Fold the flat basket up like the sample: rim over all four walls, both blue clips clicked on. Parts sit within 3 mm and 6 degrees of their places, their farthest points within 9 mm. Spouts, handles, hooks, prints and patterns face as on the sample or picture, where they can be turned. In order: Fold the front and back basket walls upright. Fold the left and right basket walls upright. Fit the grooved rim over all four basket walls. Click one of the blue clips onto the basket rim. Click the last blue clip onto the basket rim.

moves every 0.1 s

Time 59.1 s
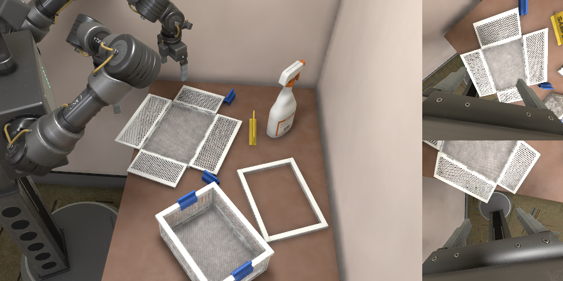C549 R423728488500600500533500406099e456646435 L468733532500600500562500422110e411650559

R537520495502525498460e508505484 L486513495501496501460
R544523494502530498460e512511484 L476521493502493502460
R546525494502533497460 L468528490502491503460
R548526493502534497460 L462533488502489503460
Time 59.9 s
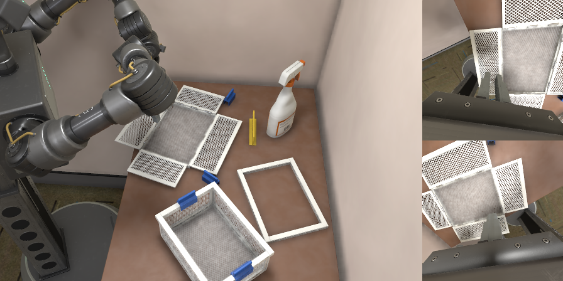C549 R458747483507600503452506413000e465656425 L445754525493600504578508438005e415659567

R549526493502534497500 L456538486502488504500
R550526493502534497500 L457538486502488504500e514524496
R550526493503534497500 L458537486502488504500
R549527492503534497500 L459535487502488503500
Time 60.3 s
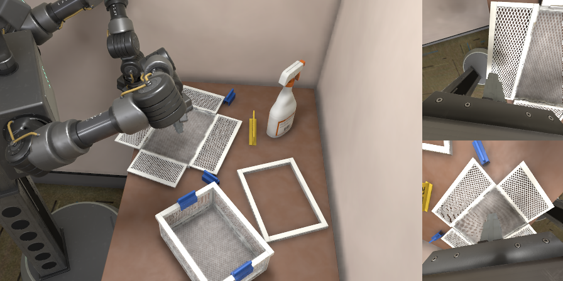C549 R477757481511599501419510442000e471666423 L428769520488599506586513452000e420668566

R549526492503534497500 L464530488502490503500
R549526492502534497500 L473523491502492502500
R549526493502534497500 L481516494501495502500
R548526493502533497500 L490509497500497501500
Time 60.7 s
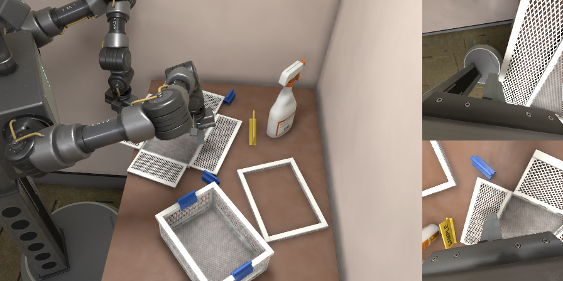C549 R496767477514599498402513483000e475676423 L417778516484599507591517462000e424677563

R548526493502533497500
R544524494502531497500
R539521495502528497500
R530516496502521498500
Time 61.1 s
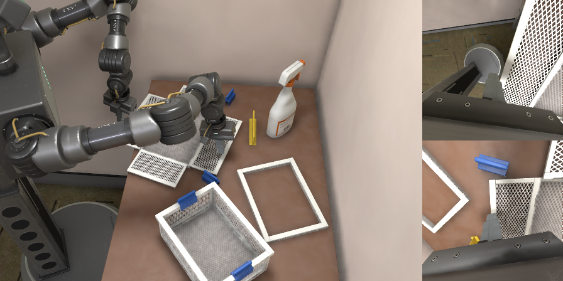C549 R512776475515599494404516524000e477686428 L416779515484599506591517463000e425678563

R521511498502515498500
R511505500501508499500
hold
R500500501
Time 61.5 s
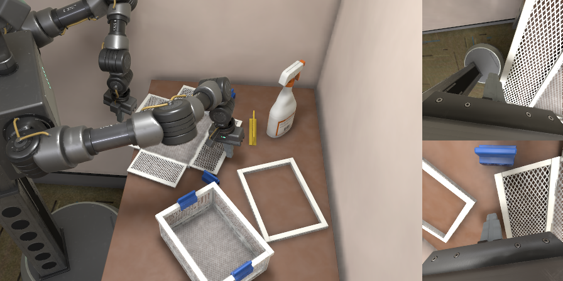C549 R518779474516599493409517537000e477689430 L416779515484599506591517463000e425678563

hold
hold
hold
R499506500 L500506499
R498512500 L501512499501500500500
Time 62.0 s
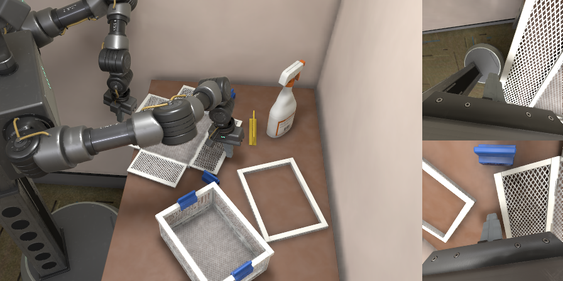C549 R518779474516599493409517537000e477690430 L416779515484599506591517463000e425678563

R497516499 L502517499
R498516500 L503517499
R498513500500500499500 L502513498
R497509501 L502509498
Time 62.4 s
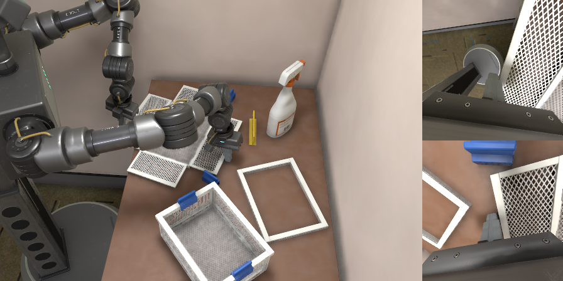C549 R517786474516598493409517537000e478693430 L417786515484598507591518463000e427683561

R495504502 L504504499
R494501503 L505501498
R495496502 L505496498
R496491502 L504491498e498490498
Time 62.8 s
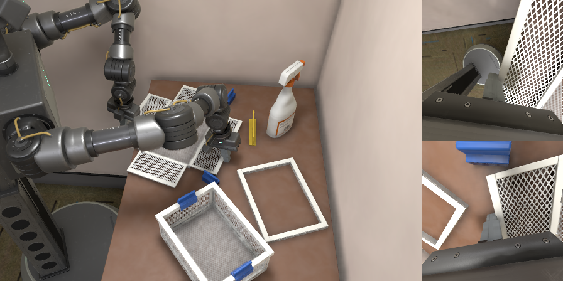C549 R516787474517598493409519537000e478694430 L418787515483598507591518463000e427684560

R496485502 L504485498e496484500
R495481503 L504480498
R493477503e497482499 L506476497
R491474504 L508473496
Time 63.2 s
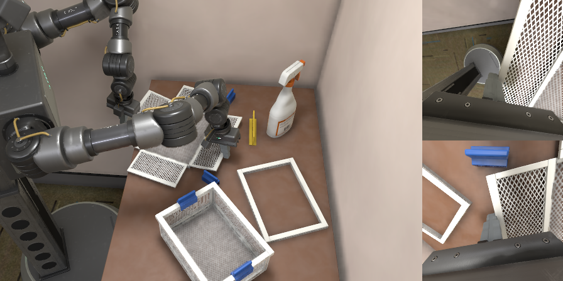C549 R515780475518598493409519537000e477689429 L419781514483598507591518463000e426678561

R488472505501500503500 L512472495499500497500
R485473507502500505500 L514473494498500495500
R482475508503500507500e495480498 L518474492497500494500
R479478509503500507500e494478499 L520477491497500494500
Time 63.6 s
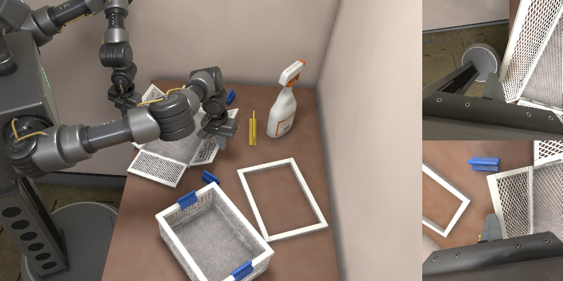C549 R512771476514599494409515537000e476682429 L422772513486599506592515463000e423670561

R477480510502500506500e494480499 L523479490497500494500
R475483510502500506500e496486499 L525482490498500494500
R474486510502500506500e497490498 L526485489498500494500
R475490510502500506500e496489499 L525489489498500495500
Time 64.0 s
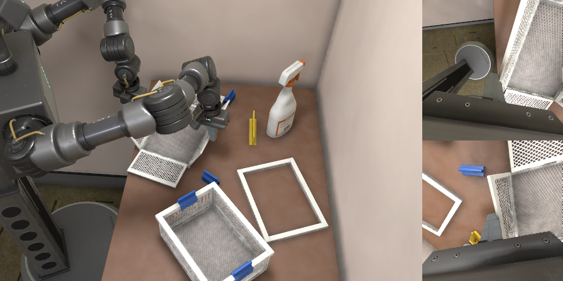C549 R502763480506600498408506538000e474675428 L432763509494600503592506462000e421665560

R478493510502500505500e495488501 L523493490498500495500
R479495509502500504500e496490501 L521495491498500496500
R481496508 L518496493
R485497506501499501500 L515498493
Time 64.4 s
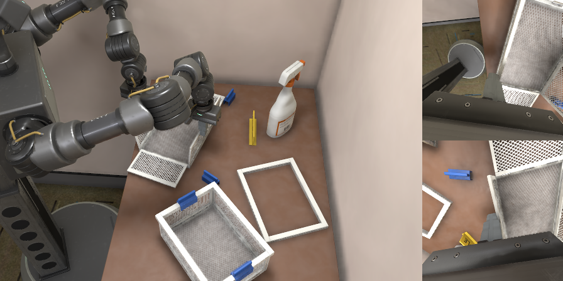C549 R494761483501600500407501538000e473672428 L440761505499600501593501462000e421665557

R493499502500497501500 L509499490500497499500
R500500498500494501500 L503500485500494499500
R504500495500491501500 L501500477499491499500
R505500494500489500500 L501500472499489499500
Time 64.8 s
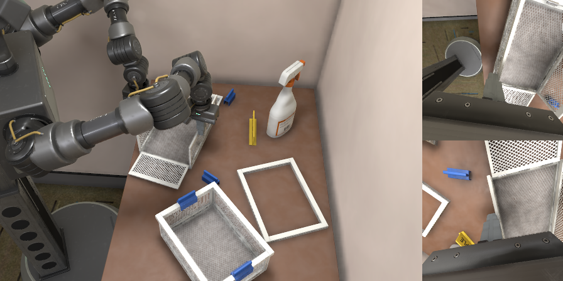C549 R493761483501600500405501532000e473671428 L442761501499600501595501468000e422665553

R505499494500488500500 L502499470500488499500
R504499495500488501500 L503499472500488499500
R503499496501489501500 L503499477500490499500e502500479
R502499497501492501500 L502499483499492499500
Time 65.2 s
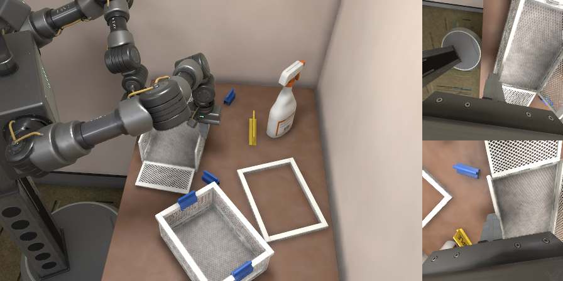C549 R495761481501600500402501519000e472671427 L442761491499600501598501481000e424667544

R500499499500495500500 L502499490500495499500
hold
hold
hold
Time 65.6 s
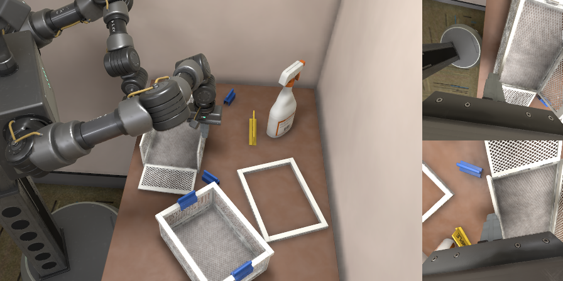C549 R496761481501600500401501514000e472671427 L442761488499600501599501486000e424667541

R502499500 L497499501
R505499498 L494497501
R506500490 L494490501
R505501481499500501500 L498482503
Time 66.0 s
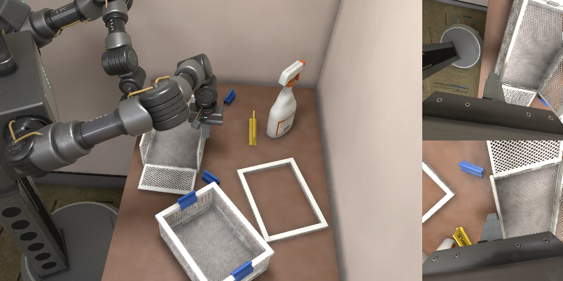C549 R497761480501600500401501513000e472671426 L441760488500600501599500486000e424666542

R505502469498500501500 L507478511501500500500
R505503460497500501500 L515480523503500500500
R501503452496500500500 L524487536
R495503448496500500500 L529494544503500500500
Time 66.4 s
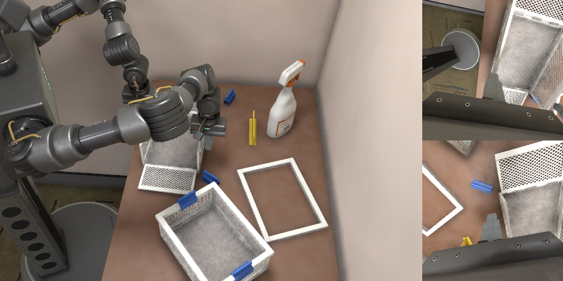C549 R499762465500600497401500513000e473671416 L446753495500600503599500486000e421661547

R486502447496500500500 L532498549503500499500e495496521
R479503449495500501500 L532500549503500499500
R471507453495501501500e493496464 L532500548503500499500
R466514460495501501500 L531500548503500500500
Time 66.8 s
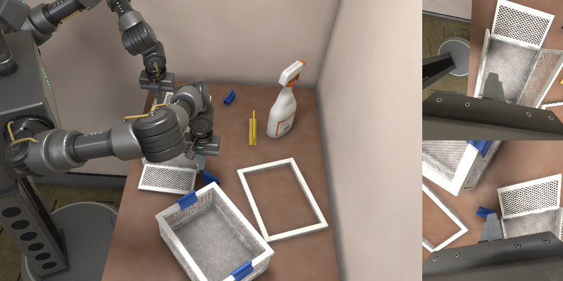C549 R493763448499600492401501513000e471669400 L456752512501600506599500486000e420661554

R463523469496500501500 L532501550503500499500
R463529477496500501500 L532503549503500499500
R465531482496500501500 L532508549503500499500
R469528486496500501500 L531514547503500499500
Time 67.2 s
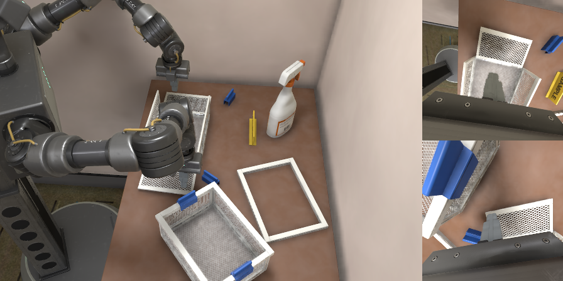C549 R478773436499599486401501514000e471674394 L470753532501600510599500486000e420663558

R476521490 L529524544503500499500
R483515493498500501500 L527531540504500499500
R491508496 L525538537
L523540534503500499500e514539501
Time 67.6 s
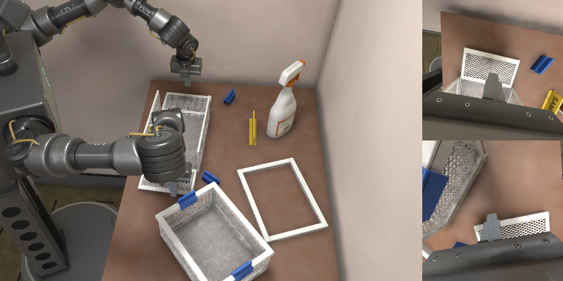C549 R471779433498599483401500514000e473678394 L479762546501599513599501486000e424673559

L521539531503500499500e513542501
R500500501 L517535526503500499500e511539499
L513526519
L509519513
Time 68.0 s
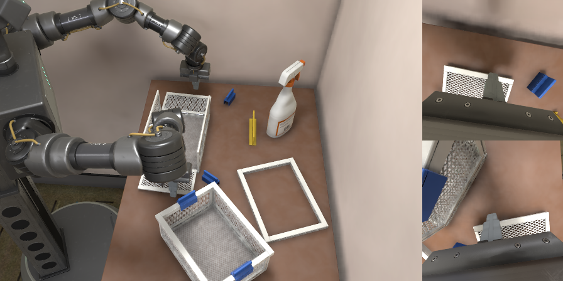C549 R471780433498598483401500514000e473678394 L487777559502599517599501486000e428687559

L505510507
L502504502501500500500
L500500500
hold
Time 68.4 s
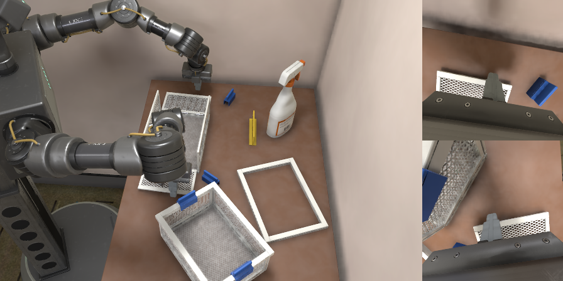C549 R471780433498598483401500514000e473678394 L489780560502598517599501486000e429690558

hold
hold
R500505502 L500506500500500499500
R500510503 L499512499
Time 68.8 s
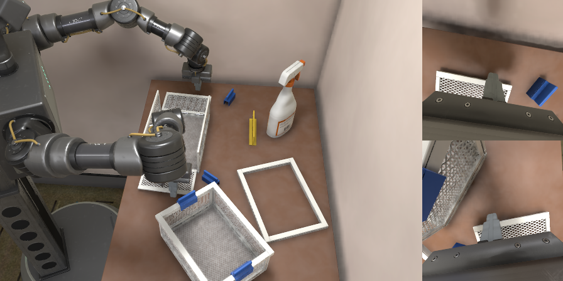C549 R471781433498598483401500514000e473679394 L489781560503598518599500486000e429690558

R500515503 L499516499
R500515503 L500516499e501515504
R500513503 L500513498e501515504
R500509503 L499509496499500500500e501512502
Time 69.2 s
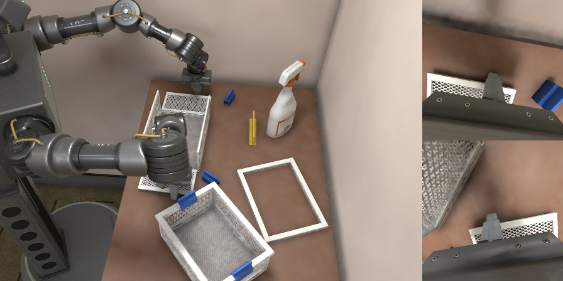C549 R471786434497598483401500514000e475683396 L489786560503598517599500486000e430695559

R500504505 L499504495e501506499
R500501506 L499501494
R501496505 L499495495
R501491505501500499500 L500491495
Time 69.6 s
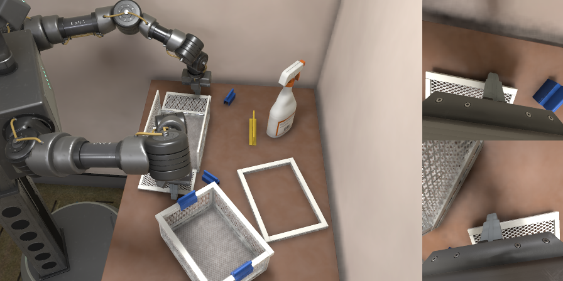C549 R471787435497598482401500514000e475683398 L488787559503598518599500486000e430696559

R501485506 L499485494
R501480506 L499481493
R501476508e494481500 L499477491
R501473510e493478502 L499475489
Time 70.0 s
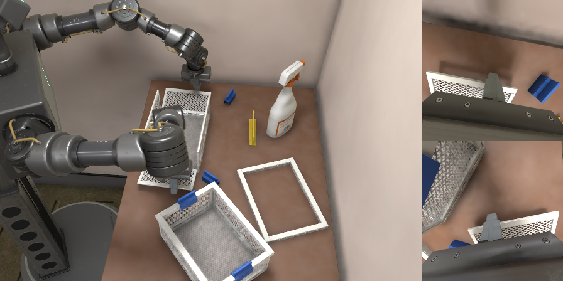C549 R471779436498598482401500514000e474679398 L488779558503598518599500486000e429692559

R501472514503500500500 L498473486497501500500e497478497
R502473517505500499500 L497474483495501501500e496478498
R503475520507500499500 L497475480493500501500
R503477523507500499500 L497477477493500501500
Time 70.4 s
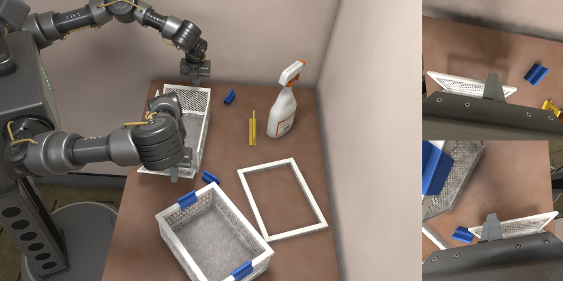C549 R472769442499599487401500514000e471671398 L487769552502599512599499486000e428684558

R504480525507500499500 L496481475493500501500
R504482527507500499500 L496483474494501501500
R504486528507500499500 L496487474494500501500
R504489526506500499500 L497489474494500501500
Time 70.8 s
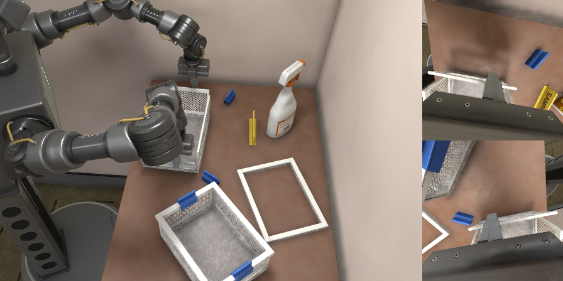C549 R473763451500600495401500514000e470668399 L486763543501600505599499486000e427680557

R504492524505500499500 L497493476495500501500
R503494523504500499500 L497495478496500501500
R502496519 L497497481
R502498516 L498498484498500500500e500495494
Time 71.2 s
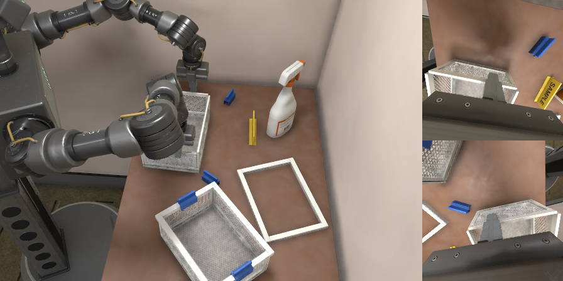C549 R474761459501600500401501514000e470667403 L485761535500600501599500486000e427679555

R501499509 L498499490
R500500504 L499499496
R500500502501500500500
hold
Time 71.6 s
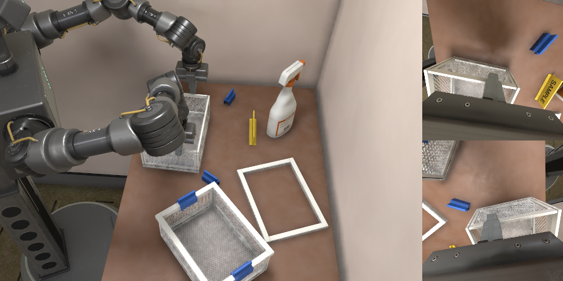C549 R475761461500600499401501514000e471667405 L485761533501600500599499486000e427678555

hold
R499500498 L500499502
R499498494500500500536 L501498505
R501491491e495492490 L501490507
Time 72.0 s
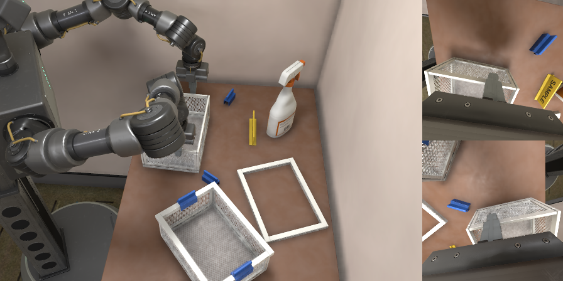C549 R474760460500600500401500514000e470667403 L485761534501600500599499486000e427678555

R505485490500499500500e493489489 L501481506500500500540
R519492487500496500500e496496487 L500468504500500500540
R533506482500493500500e501507487 L499460502500500500540e492472489
R546517477500491500500 L500456501500500500540e490469486
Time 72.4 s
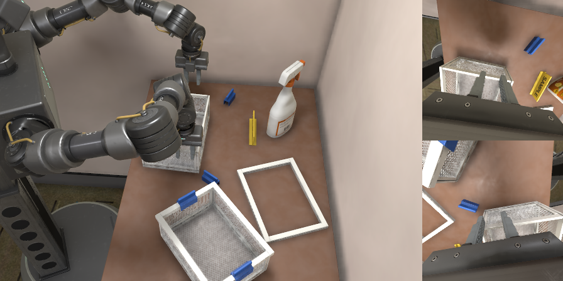C549 R483759454500600500400500508036e469666399 L485748536501600500599499486038e425671554

R552521474500490500500 L501458500500500500540
R553521474500490500500 L500466499500500500535
R553520475500490499500 L499476500
R553520475500490499500e509524499 L499487501
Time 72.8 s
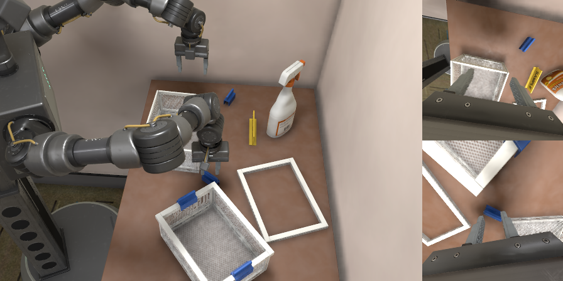C549 R503767444500600500400500495036e471672396 L485736536501600500599499486080e422663549

R553520475500490499500e510526503
R553521475500490500500e510529506
R553521475500490499500
R549520477500490499500e510526519
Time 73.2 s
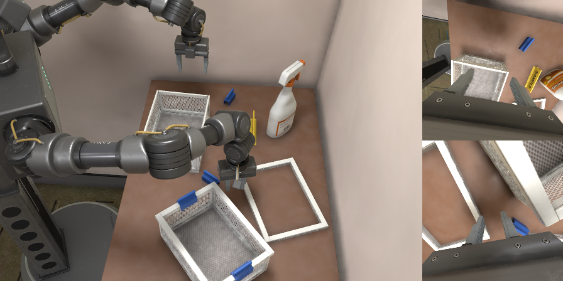C549 R523775435500600500402500482036e475683399 L485736536501600500599499486080e421662548

R543517480499491499500e509525523
R534513485500493499500e507521522
R524509489500495499500e505516519
R513504494
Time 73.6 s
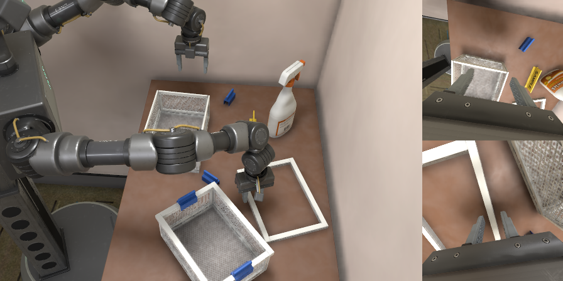C549 R535779429500600500404500473036e478691407 L485736536501600500599499486080e421663548

hold
hold
hold
R500500501
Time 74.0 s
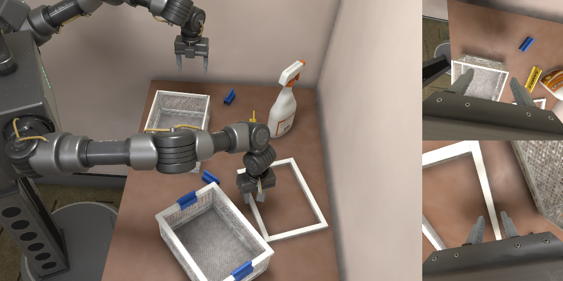C549 R535779429501600500404501473036e478691408 L485735536501600500599499486080e422662548

R501504500500500500496
R501511500
R500516499499501501500
R499518500499501501496
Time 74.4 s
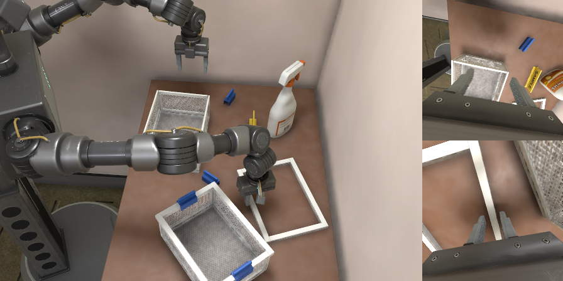C549 R536783428500600500404500474028e479694409 L485736536501600500599499486080e422662548

R500516500
R500513501500500500496
R500507500
R499503500
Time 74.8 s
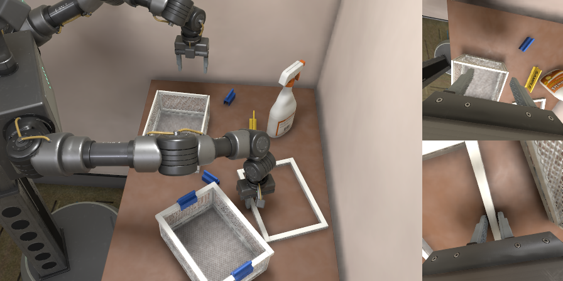C549 R536788429500600500404499474024e479697410 L485736536501600500599499486080e422662548

hold
hold
R500500500500500500496
hold
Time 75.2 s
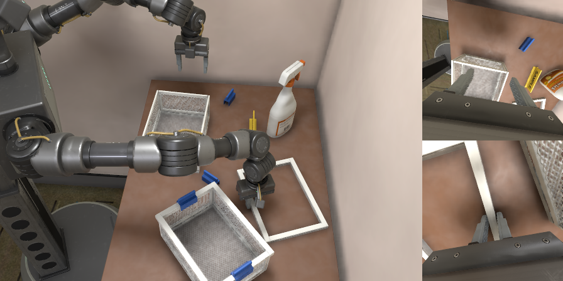C549 R535788428500600500404500474020e479697410 L485736536501600500599499486080e422662548

R500500500500500500496
hold
R500499500500500500496
hold
R500500500500500499496
